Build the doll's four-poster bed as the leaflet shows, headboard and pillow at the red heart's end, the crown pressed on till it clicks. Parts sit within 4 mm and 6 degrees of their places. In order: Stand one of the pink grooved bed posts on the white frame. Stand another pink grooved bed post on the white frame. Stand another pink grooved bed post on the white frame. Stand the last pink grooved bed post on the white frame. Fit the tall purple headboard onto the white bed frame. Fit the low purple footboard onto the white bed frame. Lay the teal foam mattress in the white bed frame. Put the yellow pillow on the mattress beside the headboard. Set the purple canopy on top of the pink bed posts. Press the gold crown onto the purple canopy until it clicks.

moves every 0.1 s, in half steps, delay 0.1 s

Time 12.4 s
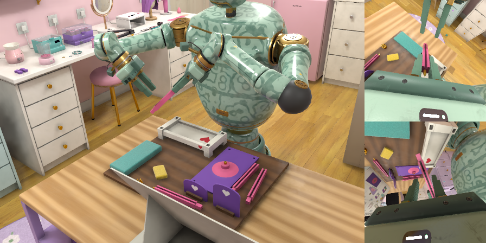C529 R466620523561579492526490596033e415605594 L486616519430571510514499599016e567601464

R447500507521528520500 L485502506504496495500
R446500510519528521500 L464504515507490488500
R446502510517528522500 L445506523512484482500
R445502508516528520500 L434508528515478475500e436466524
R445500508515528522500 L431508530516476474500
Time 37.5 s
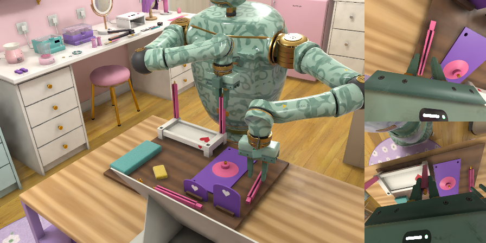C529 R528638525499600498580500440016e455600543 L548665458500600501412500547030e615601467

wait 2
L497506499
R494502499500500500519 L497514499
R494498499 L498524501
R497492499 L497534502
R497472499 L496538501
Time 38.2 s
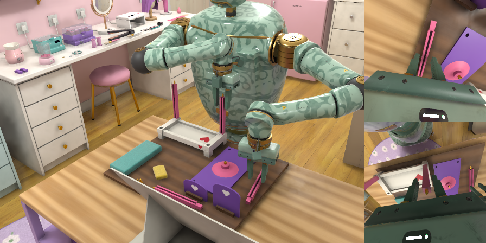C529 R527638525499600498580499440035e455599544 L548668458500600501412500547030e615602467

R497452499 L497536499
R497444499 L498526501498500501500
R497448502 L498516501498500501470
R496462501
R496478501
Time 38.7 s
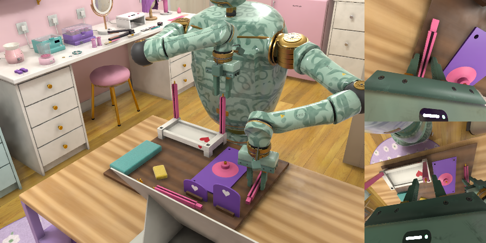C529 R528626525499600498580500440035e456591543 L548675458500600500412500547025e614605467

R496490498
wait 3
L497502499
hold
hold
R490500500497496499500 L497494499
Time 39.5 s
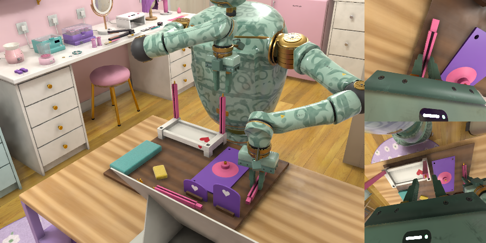C529 R528623525499600498580500440035e456588543 L548675458500600500412500547015e614605467

R482496498493490497500 L496486501
R469490494488482496500 L491468504502498499500
R458486492484476494500 L484456508506494501500
R453484491479472495500 L466452518512486504500
R450482490478470496500 L448454530519478504500
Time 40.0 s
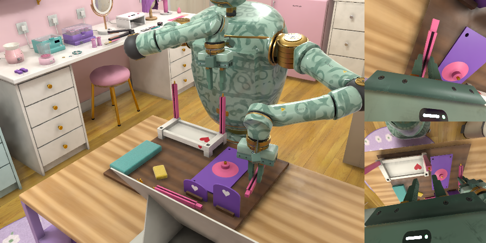C529 R521620523503599489588492452035e450587547 L546667459499600502410498544015e614602467

R448480491476470497500 L436454538523474506500
R448482491476470497510 L433454540525472505500
R448482491476470500500e472498526 L433456540527472504500
R447480490477472501500e474500525 L432456539527472504500
R448480491477472501500 L432454539527472504500
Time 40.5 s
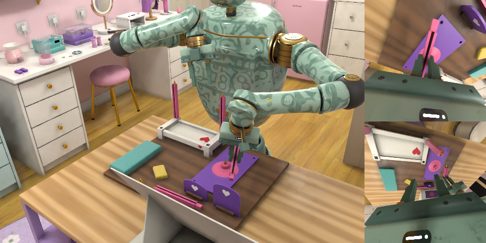C529 R509614521511594469597483482045e435588558 L530654469492597523403487520015e604598464

R450482490475472502500 L433454540528474503500
R450480490473472503500 L431454541527474501500
R448480491473474503500 L431454541529474500500
R448480491473474506500 L432454539529474497500
R448480491473474506500 L432454539529474497500
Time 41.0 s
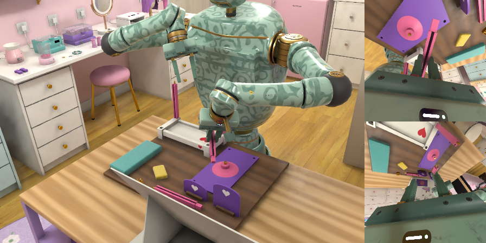C529 R496608519519585452598484511045e423592573 L513641480483588543401485492015e592595461

R448480491474474508500 L432454539529476497500
R450482490472478509500 L435454539531476496500
R458490488476480507500 L437456535528478495500
R467500484480484506500 L442462532525480495500
R480514475486490505500 L455470526521486495500
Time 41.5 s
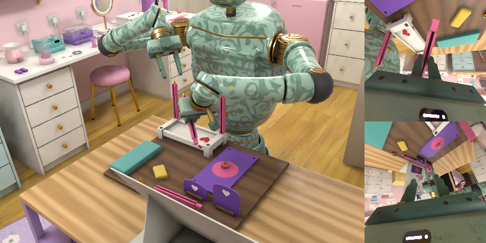C529 R485603516525574437594496534045e416597588 L497629490476576561405495469015e579592461

R495526467492494503500 L468480517515490497500
R504532466 L481492508
R507532471 L491498501504498499500
R505526479 L494502499502500499500
R501518487
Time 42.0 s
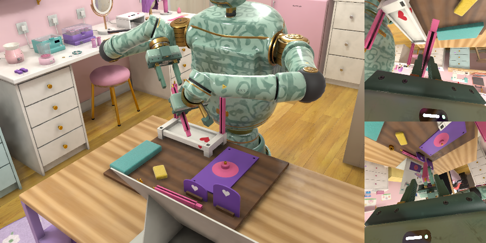C529 R486610508526571435593500538045e417603587 L492624494473570566407500462015e574591462

hold
R496504498
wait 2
R496506498
R498510494
R501516487
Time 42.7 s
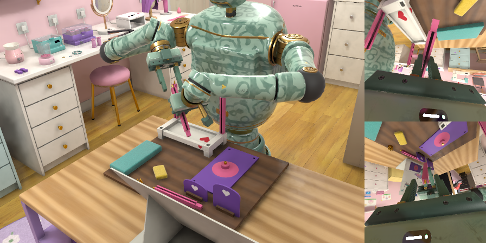C529 R486611507526571435593500537045e417604586 L491624494473570566407500463015e574591462

R504520481
R504524478502500499500
R504524478
R503520483
R502514489
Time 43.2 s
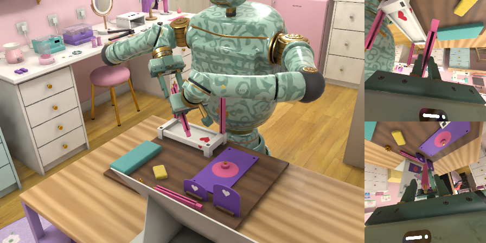C529 R488616502527572435593499537045e419606582 L491624494473570566407500463015e574591462

R498508494
R496506498502498499500
hold
R496502501500500500460
R496502501500500500460
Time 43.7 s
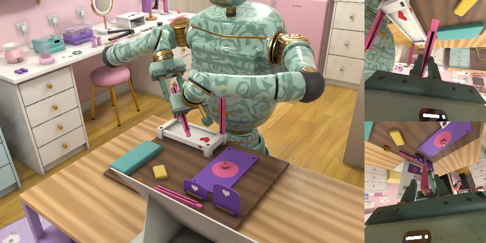C529 R489617501527572436592499538045e420607581 L491624494473570566407500463015e574591462

R497502499500500500473
hold
hold
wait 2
L496502498500500500518
L498496494
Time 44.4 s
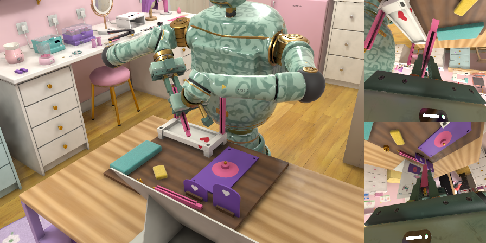C529 R489617501527572436593499538016e420607581 L491624494473570566407500463018e574591462

L502488484
R496504501500498500500 L505480472498502501500
R497504499501496504500 L507478464495506503497
R503506501502488513500 L501492466490514509500
R508508502502480521500 L495510472484522516500
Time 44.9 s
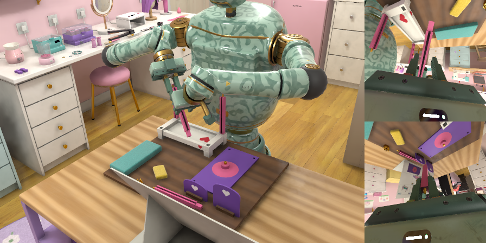C529 R489617501527573437592502540016e420607581 L493620488474571565406497466030e575589462

R511510502502474525500 L492524477481528518500
R513510501503472527500 L490526478478528517500
R513508501505472525500 L488526479480528516500
R513508501504472524500 L490526478481530518500
R513510501504470524500 L490526478481530518500
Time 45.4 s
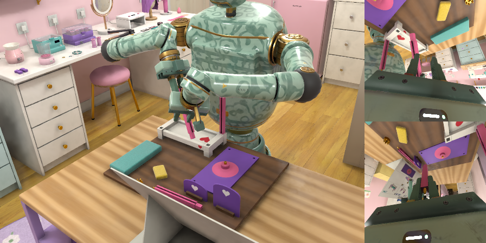C529 R494619502523580445577520561016e422599575 L492625482477578558403477492030e572591462

R513510501504468524500 L490526478480530516500
R514508503504468524500 L490528478480530513500
R512508504506470523500 L490526478481530515500
R512508504506468523500 L490526478483532514500
R513508501506468520500 L490526478482532512500
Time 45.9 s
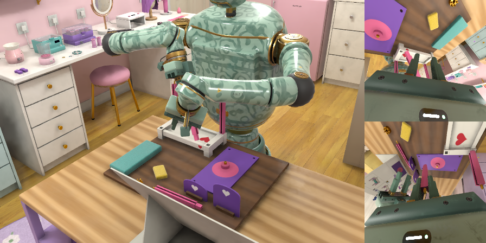C529 R498621502519587454551531581016e425591570 L490631476480584550410464524030e568595463

R513508501506468520500 L490526478482532512500
R511508502506466520500 L488526479482532512500
R512508504506466520500 L490526478482534512500
R512510504508466519500 L490524478483534511500
R514508503507466517500 L490526478482534510500
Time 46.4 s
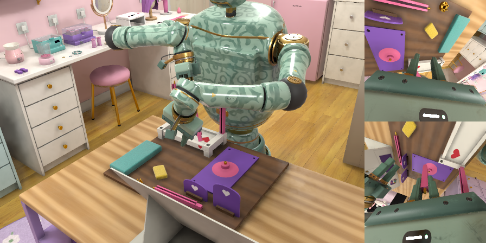C529 R502623503515592465517533593016e430583564 L489637471484590541427461556030e564599464

R513508501508466516500 L489526476482534510500
R511508502507466514500 L489526476484534508500
R511510502507464514500 L490526478484534508500
R512510504509464513500e545484463 L490526478483534507500
R512510504509464513500 L490524478485536506500e508522502
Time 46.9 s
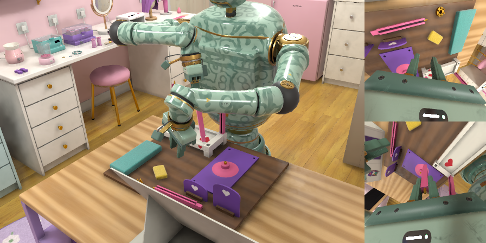C529 R506624504511596476482526595016e436578559 L487643465487594532452466581030e560602466

R511512502509464513500 L490526478485536506500
R508512502509464513500 L491528480485536506500
R509512503509464510500 L491528480486536505500
R509514503511464509500 L490528482486536505500
R509514503511464509500 L490528482485536503500
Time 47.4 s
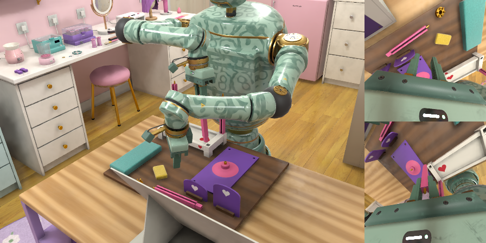C529 R510627505506599487449514585016e442575554 L485650460492597522483476596030e555607468

R508514502511464509500 L492530481487536502500
R508514502510466508500 L490530482487536502500
R508514504511468505500 L490530482487538502500
R505510504508474504500 L493530483486538500500
R501506502507482503500 L493530483487536499500
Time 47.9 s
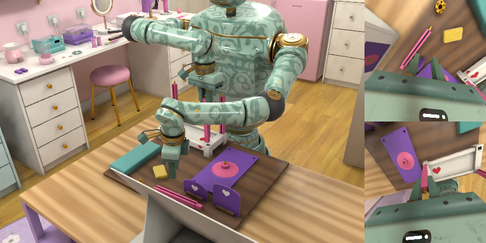C529 R513630505501600498425502566016e449572550 L484657455495599512517489598030e552611471

R500504500 L490528482487536499500
R497504499500498500500 L490528482489536498500
L492528484489534498500
L493524486491530497500
R497502499 L493518490493522497500
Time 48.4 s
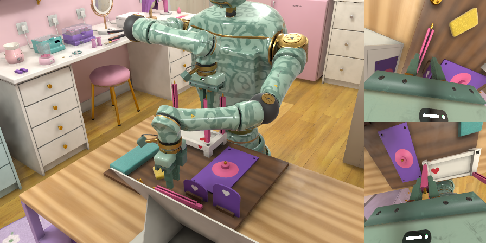C529 R513630506500600500421500561016e451571549 L483663451499600502548498588030e549614473

L493512493496512498500
L495508496497506499500
hold
hold
hold
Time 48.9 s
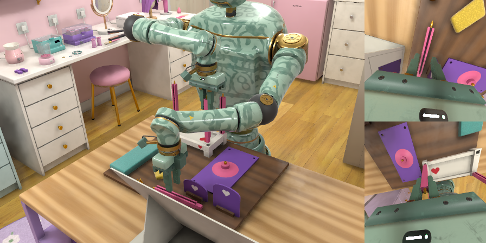C529 R513630506500600500421500561016e451571549 L483665451500600500555500583030e548615474

hold
L493504497
hold
L493504497
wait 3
R496506501
R496508501501498497500
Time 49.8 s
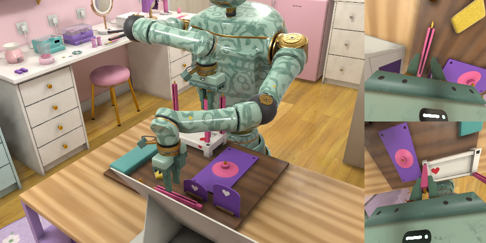C529 R513630506500600500421500561016e451571549 L483665450500600500555500584030e548615474

R494512499
R494514499
R497514499
R497514499
R497514499
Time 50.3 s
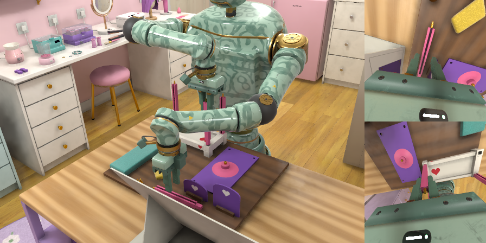C529 R513633505501600500421501561016e450573549 L483665450500600500555500584030e548615474

R496514501
R496514501
R497514499
R497516499
R497516499
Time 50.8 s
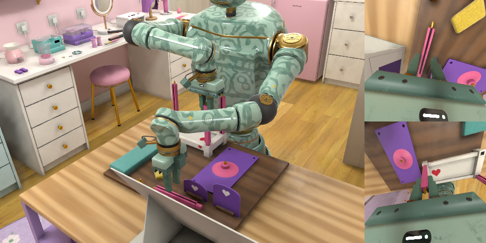C529 R513636505501600500420501561016e450575549 L483665450500600500555500584030e548615474

R496514501
R496512501
R496512501
R497510499
R497512499
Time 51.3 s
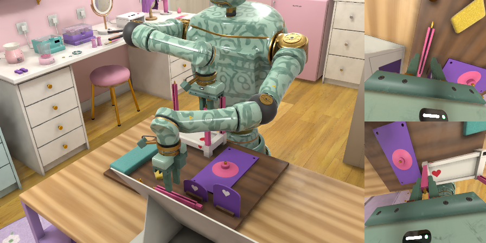C529 R513638505501600500421501561016e450576548 L483665450500600499555500584030e548615474

hold
R496504501
hold
hold
R497504499
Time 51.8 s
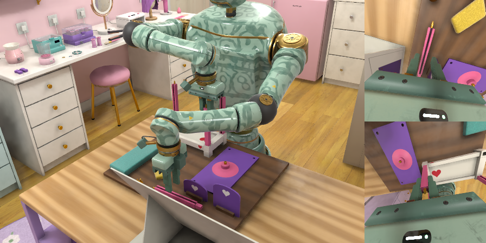C529 R513638505501600500421501561016e450576548 L483665450500600500555500584030e548615474

hold
hold
L496508498
R496502501500500500519 L496516498
R496500501 L494528499
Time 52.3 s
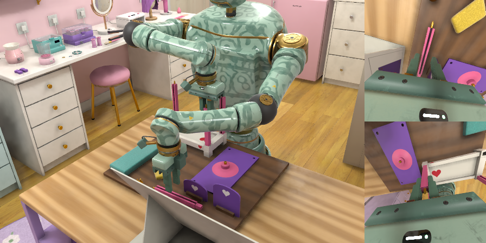C529 R513638505501600500421501561016e450576548 L483665450500600500555500584030e548615474

R497492499 L493536497501502502500
R497472499 L493538497
R497452499 L496538498
R497444502 L496528498
R496448501 L496518498499500503470
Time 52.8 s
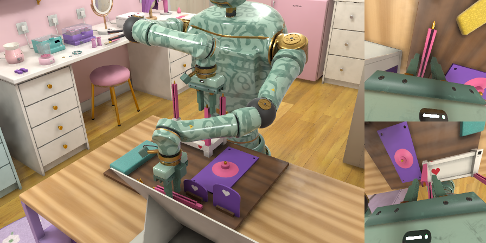C529 R513630505501600500421501561035e450572549 L483674450500600500556500583030e547619476

R497462499
R497478499 L496506498500500500500
R497492499
hold
hold
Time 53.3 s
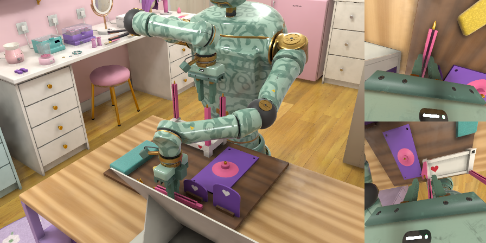C529 R513623505501600500421500561035e451567551 L483674450499600500556501583015e548620476

R496502501
R496500501499500498500
R492492498499504496500 L495500496
R483482497500508493500 L495488496
R473460496498518487500 L493466497501498502500
R463442496499526481500 L493446500502496506500
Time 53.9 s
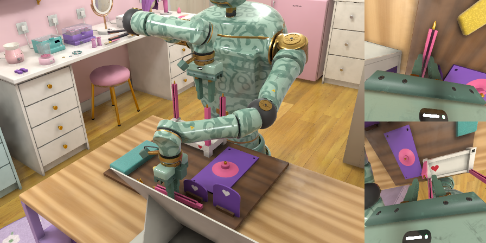C529 R512620505503600500422503563035e450567552 L483673450499600500556501583015e548620476

R458434495502528477500 L490426500503490515500
R455434494503530476500 L488414503507486524500
R452438494503532476500 L483416518509482530500
R447446493503530476510 L480422538510480532500
R439458493505530475500 L475432560511480531500
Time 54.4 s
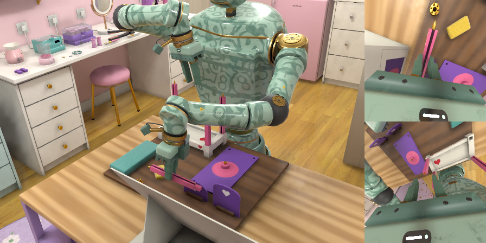C529 R502603504522597497443515581035e440565561 L481653452482598502546507588015e556614470

R434468492508530476500 L474440576512482533500
R428478490508530476500 L472444584512482533500
R423488489508528476500 L473444586515484533500
R418496490510528476500 L473444586517484532500
R416502489512526475500 L472444584517484532500
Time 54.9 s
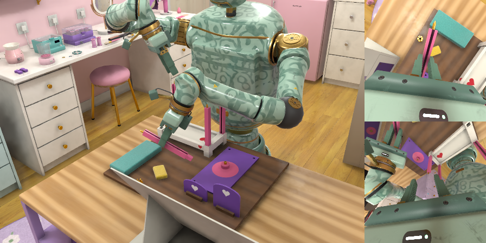C529 R485594501542590494471520594045e430569569 L476636471454588505528509596015e565615467

R417508488512526475500 L476446579517486529500
R417512488515526475500 L478452571516488528500
R420522489515526475500 L483466553512492521500
R423530489515524475500 L486478533509496513500
R437536489514520478500 L490490517504498507500
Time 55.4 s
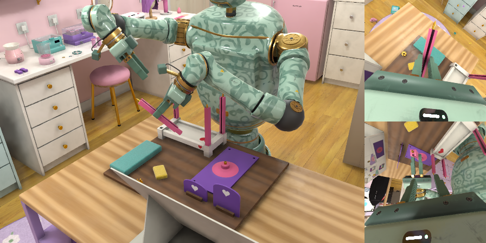C529 R464596499560579491499512599045e425576573 L471623490432573509515502599015e566618468

R456540489512518482500
R483542490509512489500
R504544492506506494500
R520540494502502496500
R524536493
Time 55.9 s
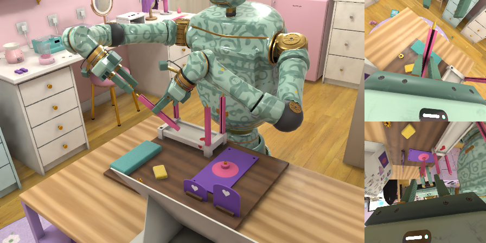C529 R457606496570571490513501599045e424584573 L471621493430571509514500599015e565618468

R518526495
R509518496
hold
hold
R496504498
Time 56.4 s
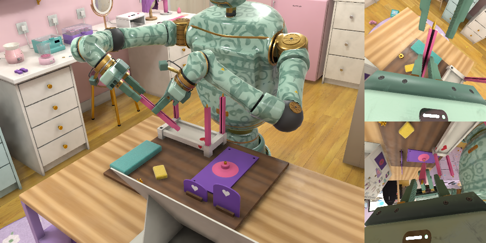C529 R461611496570571490514501599045e423588573 L471621493430571509514500599015e565618468

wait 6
R499508496
R504512492
R512520492502500499500
R518526490
R517526489
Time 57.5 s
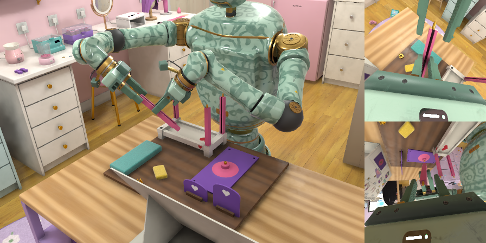C529 R463613495570570490514500599045e424589572 L471621493430571509514500599015e565618468

R513520491
hold
R499506498
hold
R496504498502500499460
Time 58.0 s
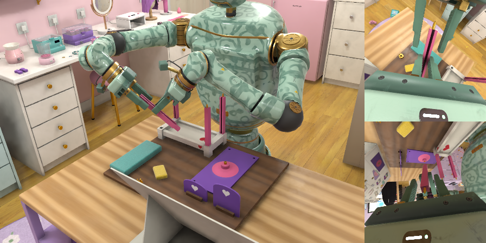C529 R467617493570570490513500599045e424591571 L471621493430571509514500599015e565618468

R494504499502500499460
R494504499500500500476
hold
hold
hold
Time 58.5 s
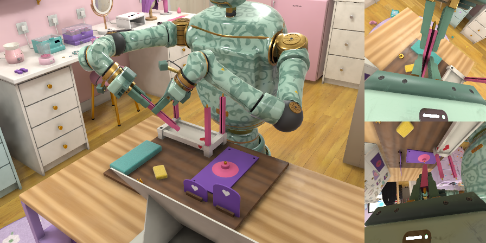C529 R467617493571570491514500599016e424591571 L471621493430571509514501599015e565618468

hold
R496502498 L497502499502500499518
L503496498
L512488497
R497504502498498501500 L528482488498502497500
R496506508496496505500 L544484473496504493491
